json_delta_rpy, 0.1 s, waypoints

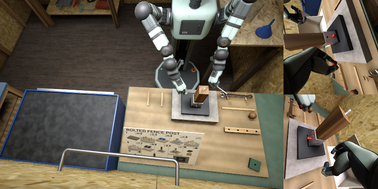R 543 -60 227, 0 0 -100, 77 64 0, 20, tips 14 17 90, 14 62 92, 5 36 62, -8 34 56. L 486 165 196, 29 51 -81, -74 66 16, 3, tips 13 -27 104, 13 -49 105, 6 -38 53, -8 -36 47. Base. Camera 957 -166 1136, -37 -12 -92, -10 99 -9

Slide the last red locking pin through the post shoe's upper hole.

{"right": {"position": {"x": -0.5, "y": 0.5, "z": -0.1}, "rotation": {"roll": 0.1, "pitch": 0.3, "yaw": 0.4}, "thumb": {"thumb_x": 0.0, "thumb_y": -0.3, "thumb_z": 0.0}, "index": {"index_x": 0.0, "index_y": 0.1, "index_z": 0.0}, "middle": {"middle_x": 0.0, "middle_y": 0.4, "middle_z": -0.4}, "ring": {"ring_x": 0.0, "ring_y": 0.2, "ring_z": -0.5}}, "left": {"position": {"x": -7.9, "y": -20.9, "z": 0.0}, "rotation": {"roll": 1.7, "pitch": 1.3, "yaw": -8.9}, "grip": 0.00, "thumb": {"thumb_x": 1.4, "thumb_y": -10.0, "thumb_z": -3.2}, "index": {"index_x": 1.0, "index_y": 9.6, "index_z": -3.0}, "middle": {"middle_x": 0.0, "middle_y": 0.0, "middle_z": -0.1}, "ring": {"ring_x": 0.0, "ring_y": 0.3, "ring_z": 0.2}}, "base": {"forward": -0.1, "left": -0.3, "turn_left": 0.0}}
